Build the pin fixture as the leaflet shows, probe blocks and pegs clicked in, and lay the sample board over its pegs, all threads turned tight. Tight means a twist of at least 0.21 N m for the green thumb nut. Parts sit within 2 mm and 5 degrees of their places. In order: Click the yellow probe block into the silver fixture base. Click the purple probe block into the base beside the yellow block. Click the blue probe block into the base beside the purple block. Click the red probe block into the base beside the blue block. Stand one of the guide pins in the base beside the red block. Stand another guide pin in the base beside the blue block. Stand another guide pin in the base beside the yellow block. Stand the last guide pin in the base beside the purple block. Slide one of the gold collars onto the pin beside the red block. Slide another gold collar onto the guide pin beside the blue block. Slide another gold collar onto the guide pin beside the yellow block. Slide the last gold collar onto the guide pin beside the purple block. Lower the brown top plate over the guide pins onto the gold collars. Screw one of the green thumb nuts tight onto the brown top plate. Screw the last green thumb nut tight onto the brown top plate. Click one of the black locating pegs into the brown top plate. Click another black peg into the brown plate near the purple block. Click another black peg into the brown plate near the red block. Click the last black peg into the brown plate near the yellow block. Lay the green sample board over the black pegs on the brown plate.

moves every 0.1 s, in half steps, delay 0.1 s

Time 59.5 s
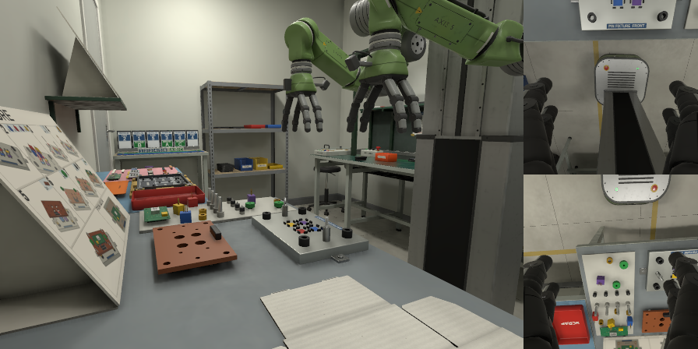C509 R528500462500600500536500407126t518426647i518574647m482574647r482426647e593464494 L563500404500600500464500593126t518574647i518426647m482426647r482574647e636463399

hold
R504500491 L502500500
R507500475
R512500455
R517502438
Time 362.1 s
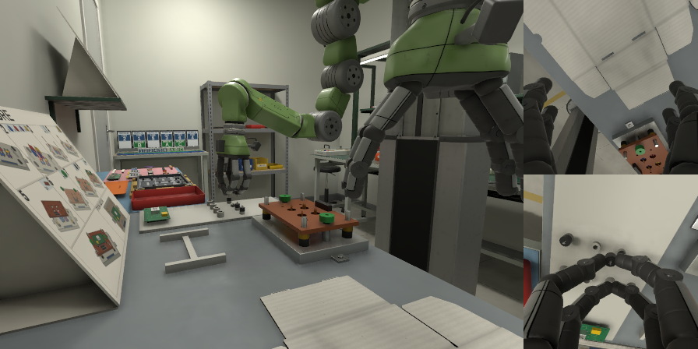C509 R480541441494600495567500425008t519488646i518512646m482506646r482496646e548499482 L543514319500600500402500518126t518574647i518426647m482426647r482574647e584476379

R569474423498520500500
R571476420498520498500
R571476420498518498500
R571478420498516498500
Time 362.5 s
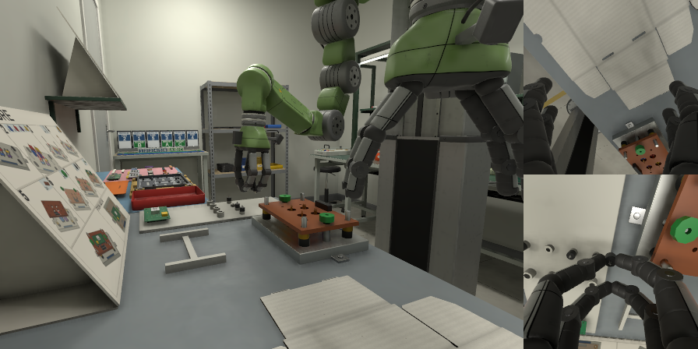C509 R494536425493600496556500417008t519488646i518512646m482506646r482496646e550499480 L543514319500600500402500518126t518574647i518426647m482426647r482574647e584476379

R571478420498516500500
R571476420498516500500
R573476422498516498500
R571476420498518498500
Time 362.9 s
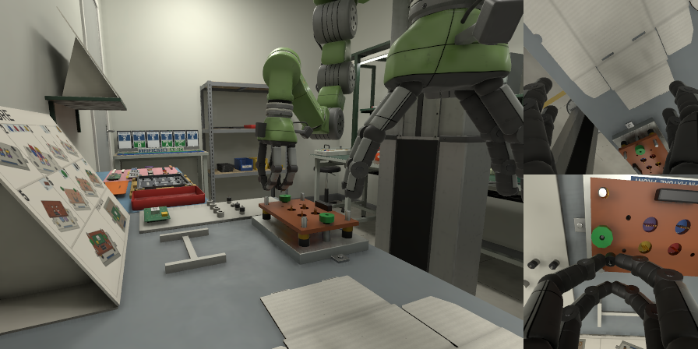C509 R509531408492600496546500411008t519488646i518512646m482506646r482496646e549498474 L543514319500600500402500518126t518574647i518426647m482426647r482574647e584476379

R571480422500518500500
R568486425498520500500
R560506436498518500500
R546530451
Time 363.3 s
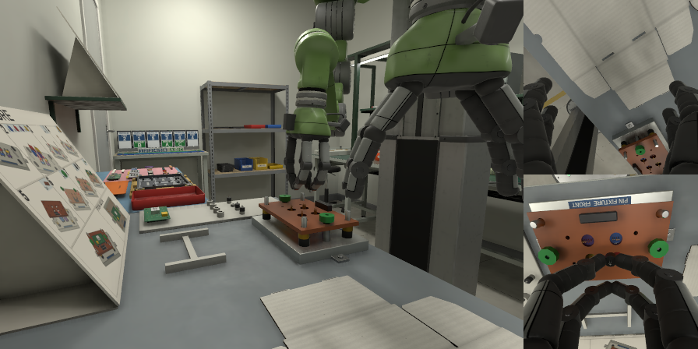C509 R523528392492600498533500406008t519488646i518512646m482506646r482496646e549495463 L543514319500600500402500518126t518574647i518426647m482426647r482574647e584476379

R529544472
R513542489
R502528500
R499512504
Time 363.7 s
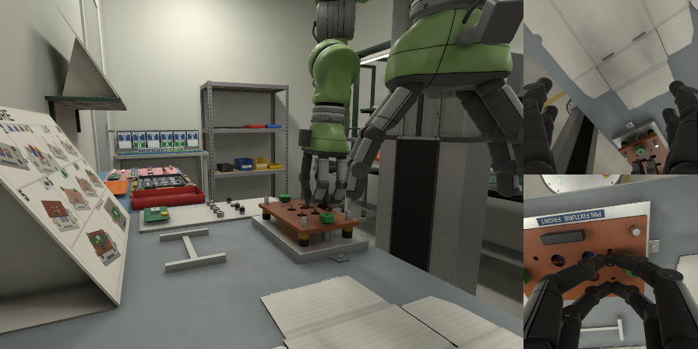C509 R528536386492600498531501405008t519488646i518512646m482506646r482496646e551497459 L543514319500600500402500518126t518574647i518426647m482426647r482574647e584476379

Re499488504
hold
hold
hold
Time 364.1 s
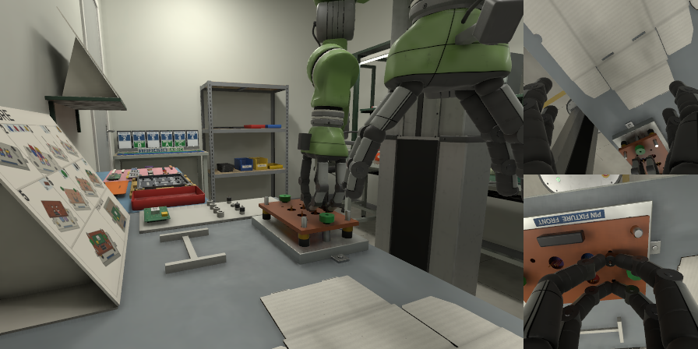C509 R528537386492600497531500405008t519488646i518512646m482506646r482496646e551497459 L543514319500600500402500518126t518574647i518426647m482426647r482574647e584476379

R502500502
R502502502
R502508502
R502514502
hold
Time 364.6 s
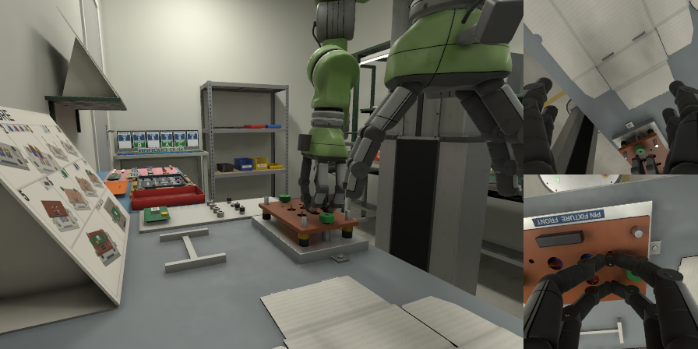C509 R528538386492600497531500405008t519488646i518512646m482506646r482496646e551497460 L543514319500600500402500518126t518574647i518426647m482426647r482574647e584476379

hold
R502502502
hold
Rt500520490i500474486m500474484r500527483
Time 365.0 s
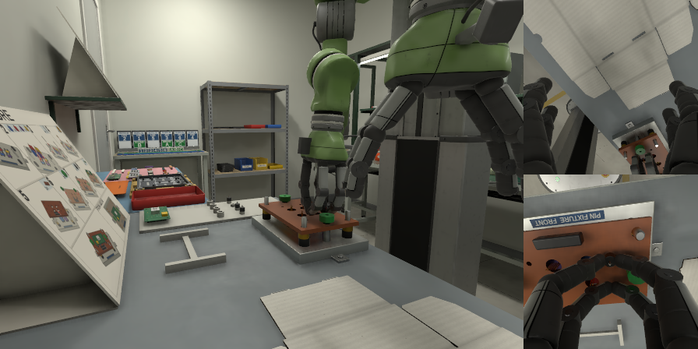C509 R528539386492600497531500405007t519488646i518512645m482506646r482496646e551497460 L543514319500600500402500518126t518574647i518426647m482426647r482574647e584476379

R502504502t500524487i500468481m500468479r500533478
R502508502t500525486i500467480m500467478r500533477
R502516502r500533477
R502524502
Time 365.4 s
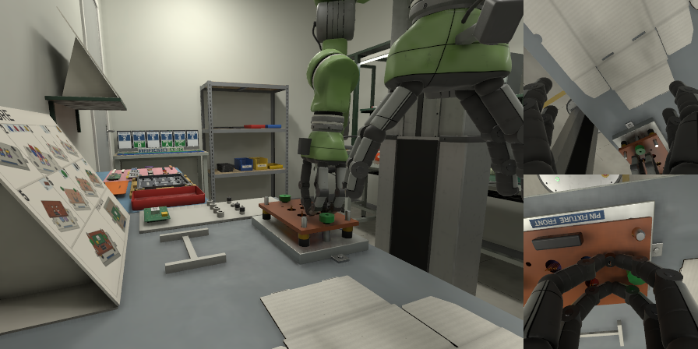C509 R528539386492600497531500405007t519489646i518511645m482506646r482496646e551497460 L543514319500600500402500518126t518574647i518426647m482426647r482574647e584476379

R502522502
hold
hold
R502510502
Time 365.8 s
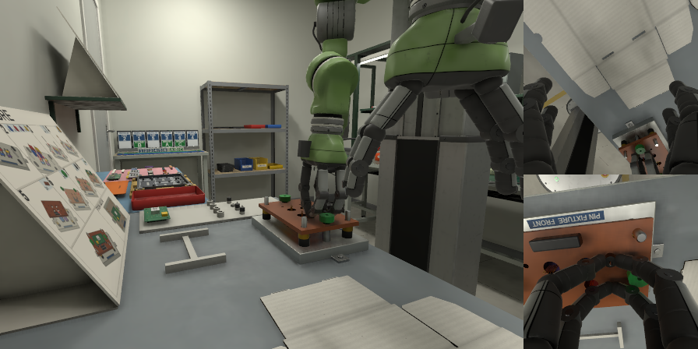C509 R528540386493600497531500405007t519489645i518512645m482506646r482496646e551497460 L543514319500600500402500518126t518574647i518426647m482426647r482574647e584476379

R502504502
R502498502
R502494502
hold
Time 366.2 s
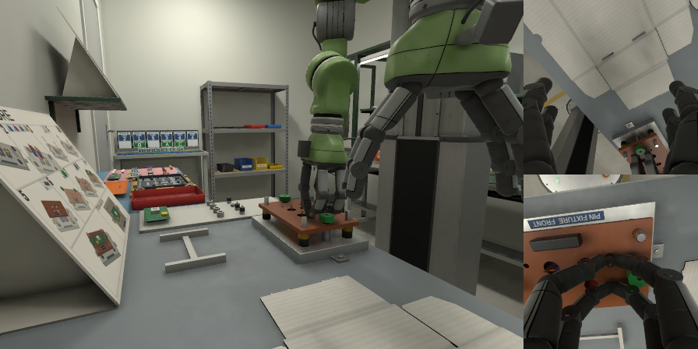C509 R528540386493600498531500405007t519489645i518511645m482506646r482496646e551498460 L543514319500600500402500518126t518574647i518426647m482426647r482574647e584476379

hold
hold
Rt500513494i500482491m500482490r500518490
Rt500499500i500499500m500499500r500501500
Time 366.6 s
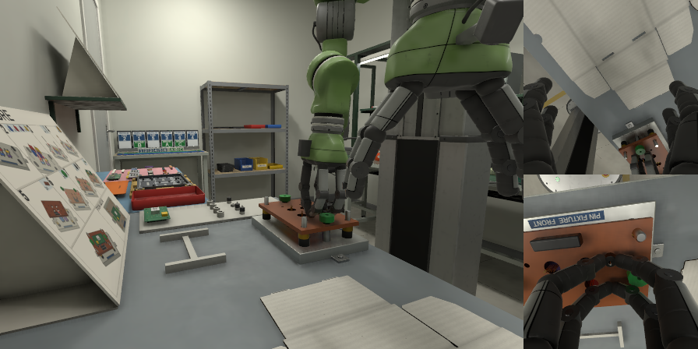C509 R528540386492600497531500405007t519488646i518512645m482506646r482496646e551498460 L543514319500600500402500518126t518574647i518426647m482426647r482574647e584476379

Ri500501500m500501500r500499500
Rt500499500i500501500m500501500r500499500
Rt500499499i500501499m500501499r500499499
Rt500499499i500502499m500501499r500499499
hold
Ri500501500m500501500r500499500
R502498502t500500501i500499501m500504501r500496501
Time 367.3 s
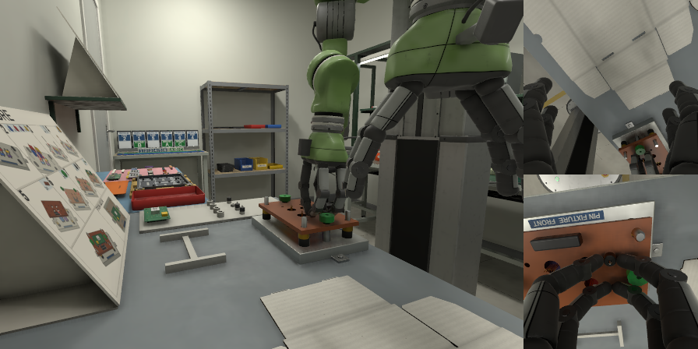C509 R528540386492600497531500405014t519485645i518515645m482509645r482493646e551498460 L543514319500600500402500518126t518574647i518426647m482426647r482574647e584476379

R502494502i500499501m500505501r500492501
Ri500500501m500505501
Rr500495500
Rm500502500
